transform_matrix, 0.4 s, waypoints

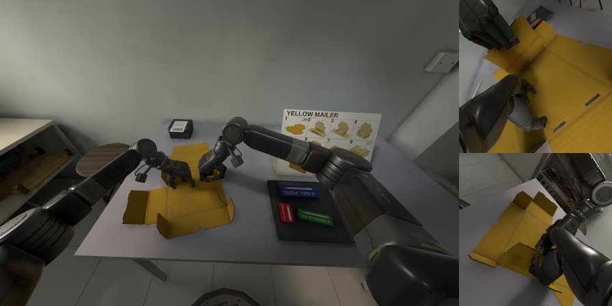R 491 -68 100, -1 -15 -99, 9 99 -15, 0, tips 17 36 105, 20 51 103, 6 50 68, -10 43 55, -22 42 51. L 555 55 17, 0 -1 -100, 17 98 -1, 40, tips 16 -9 124, 15 -84 125, 6 -44 73, -10 -41 64, -21 -40 58. Base. Head -15 36. Camera 131 -22 562, 72 -20 -67, -25 -97 3
right matrix: -0.996 0.087 -0.006 0.491 0.087 0.985 -0.148 -0.068 -0.007 -0.148 -0.989 0.100; gripper: 0.000; thumb: 0.017 0.036 0.105; index: 0.020 0.051 0.103; middle: 0.006 0.050 0.068; ring: -0.010 0.043 0.055; little: -0.022 0.042 0.051
left matrix: -0.985 0.172 0.004 0.555 0.172 0.985 -0.009 0.055 -0.005 -0.008 -1.000 0.017; gripper: 0.040; thumb: 0.016 -0.009 0.124; index: 0.015 -0.084 0.125; middle: 0.006 -0.044 0.073; ring: -0.010 -0.041 0.064; little: -0.021 -0.040 0.058
base: 0.000 0.000 0.000
head: -0.254 0.621

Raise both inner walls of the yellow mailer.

right matrix: -0.995 0.097 -0.012 0.492 0.098 0.989 -0.112 -0.094 0.001 -0.113 -0.994 0.102; thumb: 0.017 0.035 0.105; index: 0.020 0.051 0.102; middle: 0.006 0.051 0.068; ring: -0.010 0.043 0.056
left matrix: -0.985 0.174 -0.003 0.554 0.174 0.985 -0.002 0.058 0.003 -0.003 -1.000 0.000; gripper: 0.048; thumb: 0.015 -0.004 0.124; index: 0.015 -0.090 0.125; little: -0.021 -0.039 0.059
